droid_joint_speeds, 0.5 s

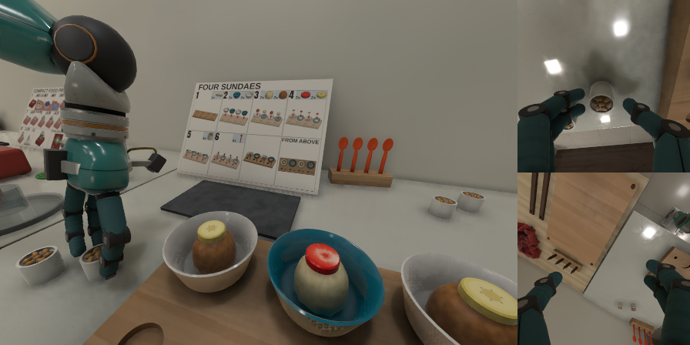R joints 62 135 -38 114 -62 89 70, 272 -503 346, 20 -17 -97, -47 85 -25, 112, tips 0 -65 145, 12 64 147, -12 63 147. L joints 82 80 -89 124 -83 78 -46, 301 288 34, -25 6 -97, -26 -97 1, 50, tips 0 35 145, 12 -33 146, -12 -33 146. Torso joints 486. Base. Head 19 22. Camera 196 31 220, 88 31 -37, 33 -94 0

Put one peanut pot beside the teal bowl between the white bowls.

[0.00, 0.00, 0.00, 0.00, 0.00, 0.00, 0.00, 0.11, 0.000, 0.000, 0.000, 0.000, 0.000, 0.000, 0.000, 0.000, 0.000, -0.01, -0.01, -0.01, -0.01, -0.01, -0.01, 0.00, 0.68, 0.000, -0.009, 0.000, 0.000, 0.010, 0.000, 0.000, 0.010, 0.000, 0.000, 0.000, 0.000, 0.000, 0.00, 0.00]
